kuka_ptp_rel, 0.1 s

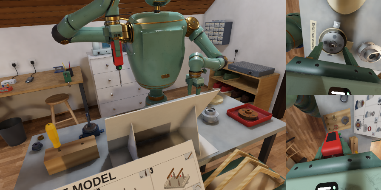R joints 111 81 -73 135 -120 143 -87, 283 -331 377, 1 0 -100, 100 0 1, 42. L joints 41 29 -65 123 97 -136 37, 318 97 74, 1 0 -100, 100 -1 1, 65. Torso joints 381. Base. Camera 1035 -496 516, -85 31 -43, 38 92 -6

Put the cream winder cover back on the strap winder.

R: PTP_REL {A1 0.01, A2 -0.03, A3 0.01, A4 0.02, A5 0.01, A6 0.01, A7 0.05}
R: GRIP(31.8)
L: PTP_REL {A1 -0.68, A2 3.42, A3 1.76, A4 1.76, A5 0.40, A6 0.98, A7 -2.35}
